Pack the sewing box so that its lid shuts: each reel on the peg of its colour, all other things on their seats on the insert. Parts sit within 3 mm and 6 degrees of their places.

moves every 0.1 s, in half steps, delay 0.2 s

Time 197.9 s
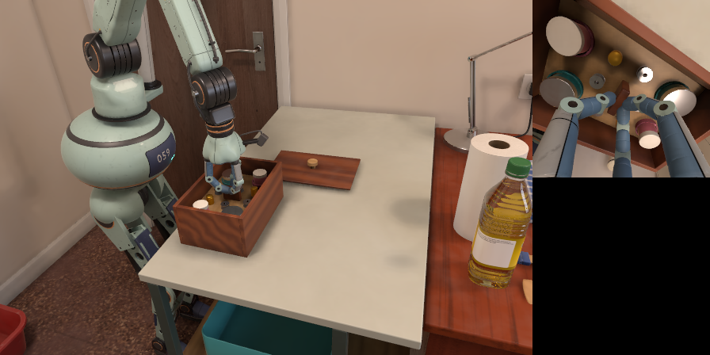C531 R466634460502600503465503406007t500483646i506507642m494507642e433501495

hold
Ri501500500
Rt500501499
R500494500t500496500i507503501m493503501
R502468502500498500500t500492501i512505503m487505503
R509440509500492500500t500492501i513505503m486505503
R526430529500478500500t500494501i510504503m490504503
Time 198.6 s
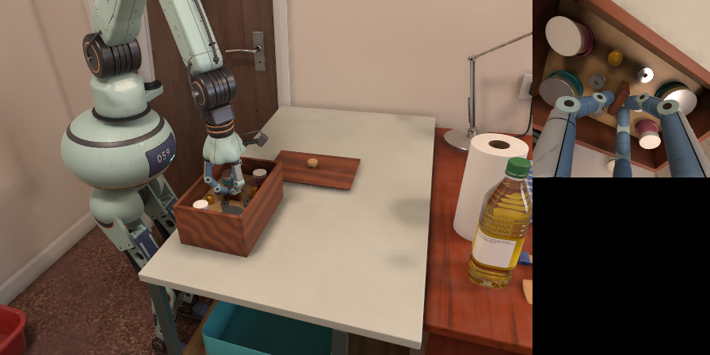C531 R466634460502600503466503406015t500480645i510509643m491509642e433501495

R547436548498460500500i507502502m494502502
R564464564498446500500
R571492573500440500500m498500501
R575510576500438498500
R571518575500438498500
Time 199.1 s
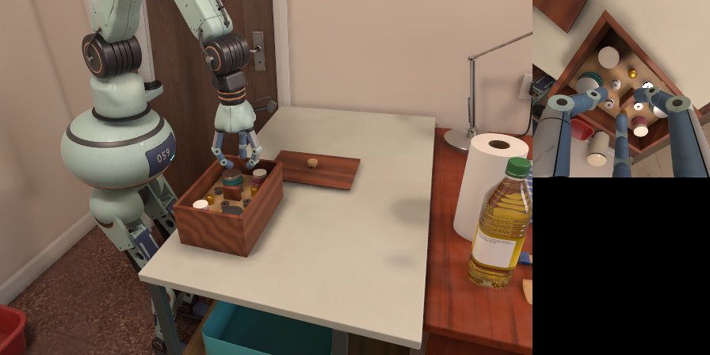C531 R475620469501600502492502400040t500471647i524514646m477514646e430494506

R573524576498436498500m499500500
R575524576498438498500
R575526576500438500500
R571526573500438500500
R571530575500438498500
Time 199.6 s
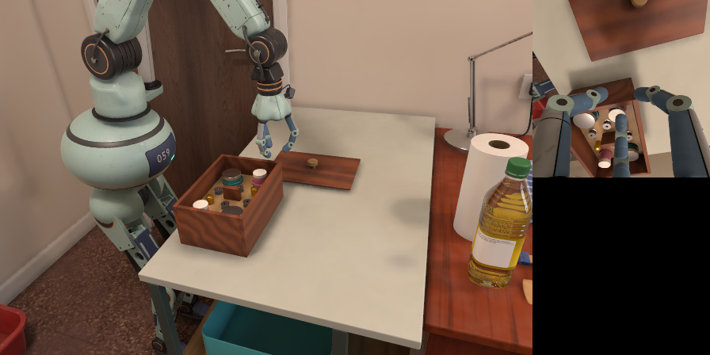C531 R495624489500600500550500413041t500471647i525514646m475514647e442499514

R569536573500440498500
R562546564500448500500
R552556555500454500500
R533556536500470498500
R514544516500488498500
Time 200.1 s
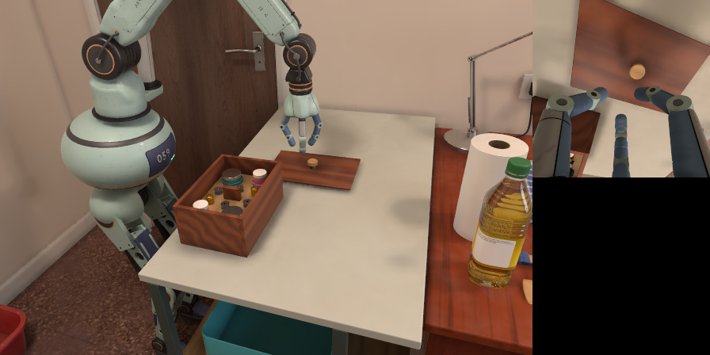C531 R514633509499600500588501452042t500471647i525514646m475514647e456509522

R505524503
hold
hold
hold
R504516497502498500500
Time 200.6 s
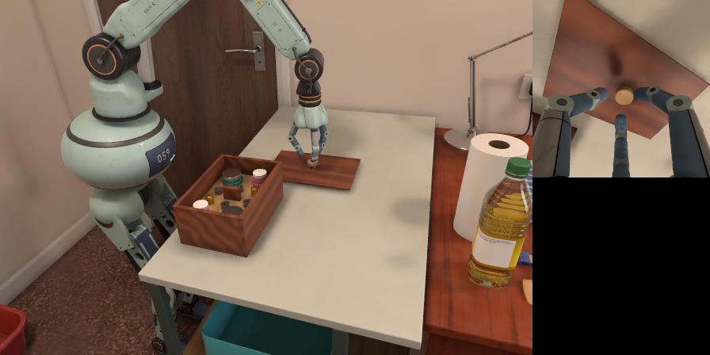C531 R519643514500600500594500465042t500471647i525514646m475514647e462517523

R508534497t500507500i495497500m506497500
R506536497t500513500i490494500m511494500
R504528497t500513500i490494500m511494500
R500516500t500502499i497498499m503498499
R500508500t500506496i492495495m509495495
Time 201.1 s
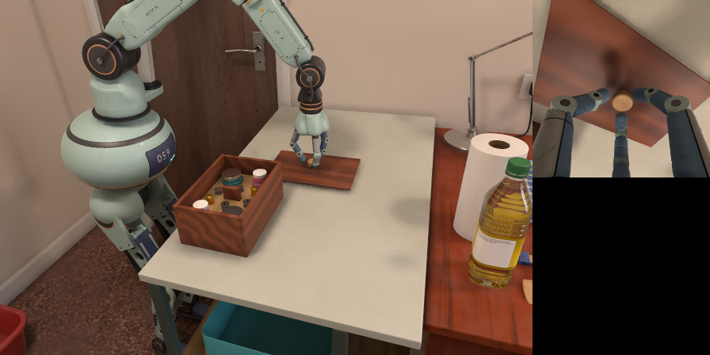C531 R520648513500600501594500466032t500477647i521512647m479512647e464520522

Rt500514492i481489489m519489489
Rt500522489i474485483m526485483
R498502500t500521489
Ri475486484
hold
Rt500519490
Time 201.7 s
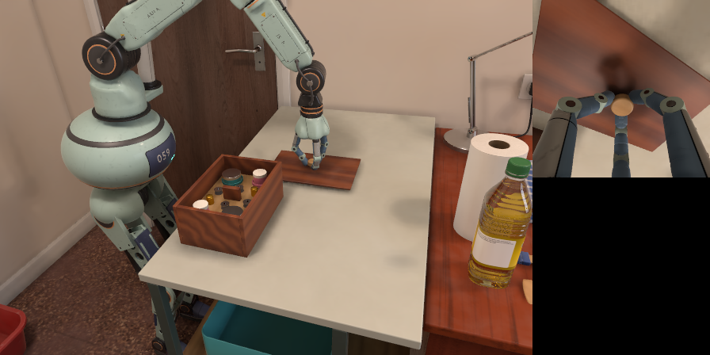C531 R520650513500600501594500466023t500482646i518510646m483510646e465522522

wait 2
R500472500
R500438500
R500410500
R495398497500502500500
R482400484500514500500
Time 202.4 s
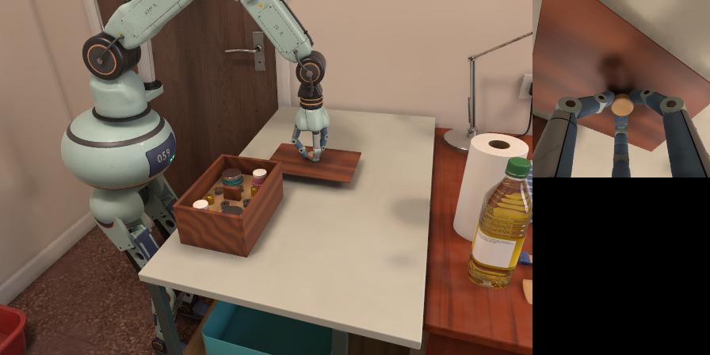C531 R520644513500600500594500466023t500482646i518510646m483510646e463518523

R465410469500528500500
R447434451500542500500
R435456439500554500500
R426476434500560500500
R426490434500560500500
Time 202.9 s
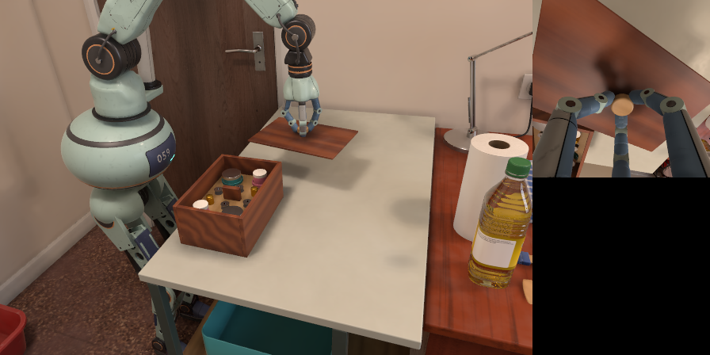C531 R513621507501600500586499449023t500482646i518510646m483510646e448502522

R423496430500562500500
R423496430500562500500
R424498432500560500500
R424498432500560502500
R424498432500560502500
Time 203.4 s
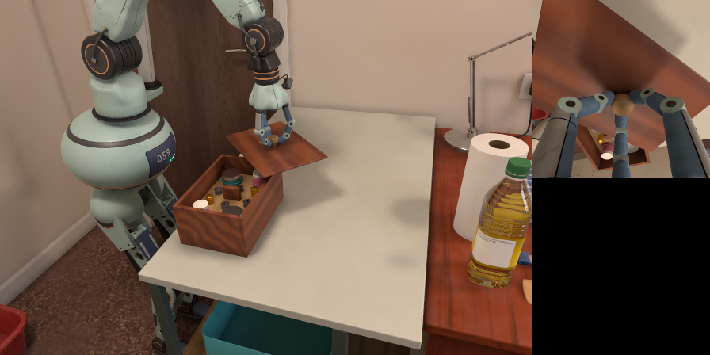C531 R490617486502600500539499408023t500482646i518510646m483510646e436494515

R423500430500562500500
R426504434498560500500
R431506439498554500500
R449510455498540500500
R468512470500526502500
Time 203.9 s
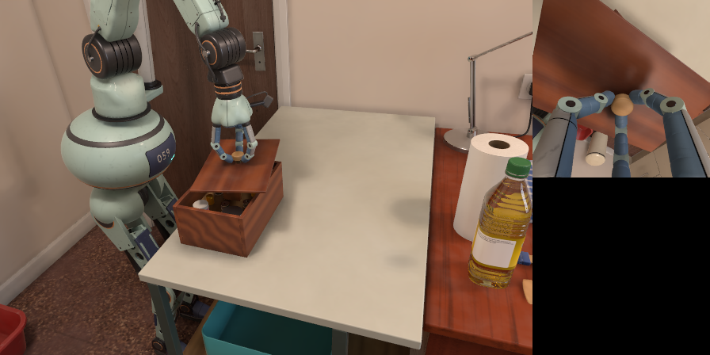C531 R472618470502600499488500401023t500482646i518510646m483510646e427492509

R484510486500512502500
hold
R500498502498500500500
hold
hold
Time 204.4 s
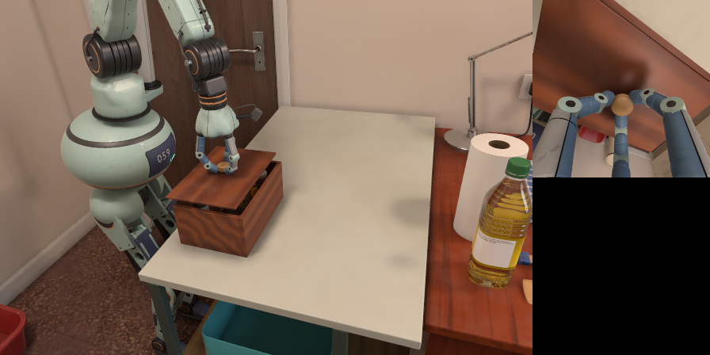C531 R464621462502600499467499406023t500482646i518510646m483510646e425492505

R506498497i475485484m525487484
R511500494
R515504492
R513508492502498500500
R507508495
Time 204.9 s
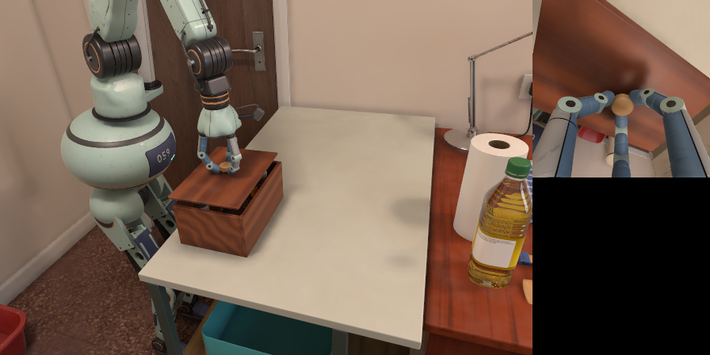C531 R465621462501600498466499406023t500482646i518510646m483510646e426493504

R502508498
R500510500
R500514502
R500514500
R500512500
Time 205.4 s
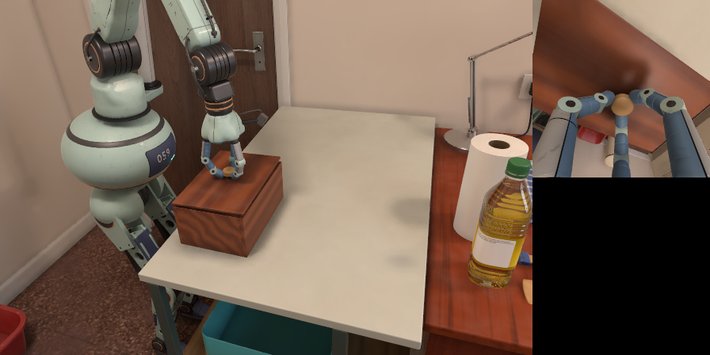C531 R467624461502600499467500406023t500482646i518510646m483510646e428495502

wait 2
Rt500510495i486492493m513493493
R500500500t500499500i499500500m501500500
Rt500498500i502501500m498501500
Rt500496500i503502500m497502500
Ri503502500m497502500
hold
